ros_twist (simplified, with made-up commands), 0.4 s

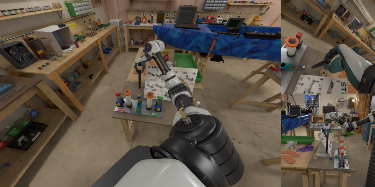R 526 -466 1128, 3 1 -100, 88 47 3, 11, tips 14 33 125, 25 59 126, 6 59 125, -10 43 56, -22 42 51. Base. Head -41 47. Camera 52 -59 1546, 51 -45 -73, -66 -75 0

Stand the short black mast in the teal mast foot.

twist: {linear: {x: -0.159, y: 0.160, z: -0.020}, angular: {x: -0.07, y: 0.03, z: 1.08}}
gripper: {position: 0.000}
thumb: {thumb_x: 0.000, thumb_y: 0.000, thumb_z: 0.000}
index: {index_x: 0.000, index_y: 0.000, index_z: 0.000}
middle: {middle_x: 0.000, middle_y: 0.000, middle_z: 0.000}
ring: {ring_x: 0.000, ring_y: 0.000, ring_z: 0.000}
little: {little_x: 0.000, little_y: 0.000, little_z: 0.000}
cmd_vel: {linear: {x: 0.000, y: 0.000}, angular: {z: 0.000}}
head: {pan: 0.00, tilt: 0.00}
